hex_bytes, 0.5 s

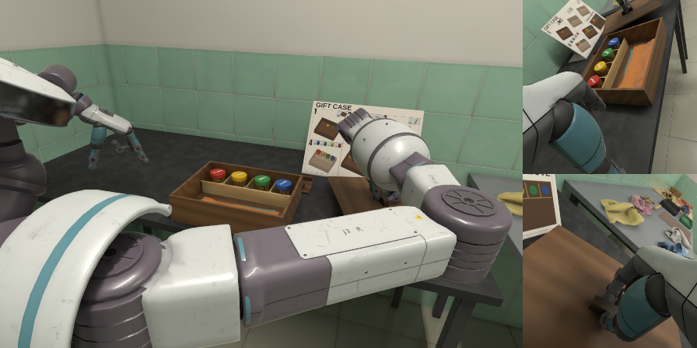R 385 476 865, 1 100 0, 100 -1 -1, 12, tips 21 45 152, 31 76 154, 5 77 154. L -402 377 855, 0 100 0, -92 0 -39, 84, tips 21 14 152, 21 -127 154, 9 -54 93. Base. Camera 1334, 1 43 90, 100 -3 0

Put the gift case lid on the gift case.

7F27CE6FB7FE8037A2FFF8008008008008008008008008008008008008008008004B4800800800800800800800800800800800800
